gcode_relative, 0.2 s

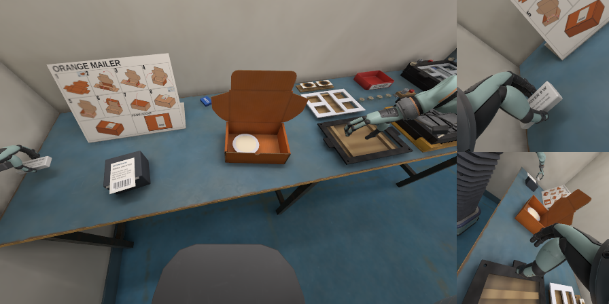R 518 -445 136, 1 9 -100, 19 98 9, 54, tips 13 6 104, 18 73 105, 3 72 105. L 443 681 72, 8 1 -100, -94 -34 -8, 35, tips 12 -10 105, 18 -57 105, 3 -57 105. Base. Head 0 46. Camera 163 1 554, 56 0 -83, 0 -100 0

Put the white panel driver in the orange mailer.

T1 G91 G1 X-0.5 Y0.1 Z0.4
T2 G91 G1 X-18.5 Y-31.7 Z15.3 A-1.3 B-4.6 C0.2 S19.7
M100 (base) 0.1 0.0 0.1
